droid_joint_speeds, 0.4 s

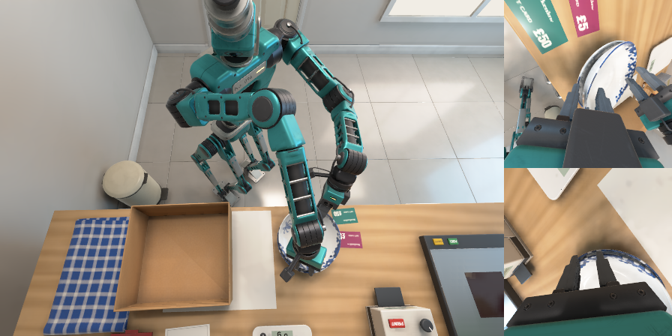R joints 124 -18 148 79 48 38 41, 610 -291 66, 36 -14 -92, -91 -28 -31, 32. L joints 74 -2 -61 64 -110 78 -105, 542 -138 78, 16 -50 -85, 25 -81 53, 33. Torso joints 175. Camera 492 -421 805, -27 31 -91, 72 69 2

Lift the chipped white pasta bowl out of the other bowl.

[0.00, 0.00, 0.00, 0.00, 0.00, 0.00, 0.00, 0.66, 0.00, 0.00, 0.00, -0.01, 0.00, 0.00, -0.01, 1.00, 0.000]
